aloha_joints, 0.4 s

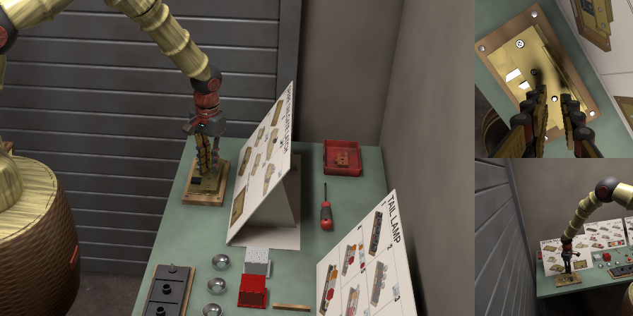R joints -35 25 37 84 -1 33 -23, 507 330 85, 0 0 -100, 85 -53 1, 16. Torso joints 263. Base. Camera 647 -972 1078, -4 80 -59, 100 5 0
[-0.607, 0.429, 0.650, 1.473, -0.010, 0.584, -0.396, 0.12, 0.263, 0.000, 0.000, 0.000]

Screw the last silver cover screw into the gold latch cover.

[-0.646, 0.469, 0.627, 1.426, -0.012, 0.614, -0.985, 0.12, 0.263, 0.000, 0.000, 0.000]
